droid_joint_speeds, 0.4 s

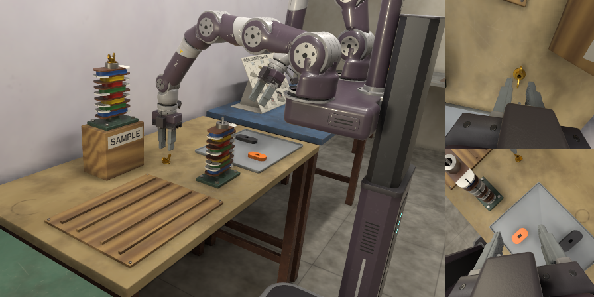R joints 5 15 33 128 -70 -28 10, 358 -119 1006, 27 41 -87, 83 -56 -1, 65. L joints -6 80 -5 69 0 36 100, 568 138 845, 0 0 -100, 100 7 0, 27. Torso joints 809. Base. Camera -276 1169 1347, 48 -80 -35, -84 -53 7

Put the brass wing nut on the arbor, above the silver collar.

[0.00, 0.00, 0.00, 0.00, 0.00, 0.00, 0.00, 0.31, 0.00, 0.25, 0.01, -0.24, 0.00, -0.02, 0.02, 0.71, 0.000, 0.000, 0.000, 0.000]
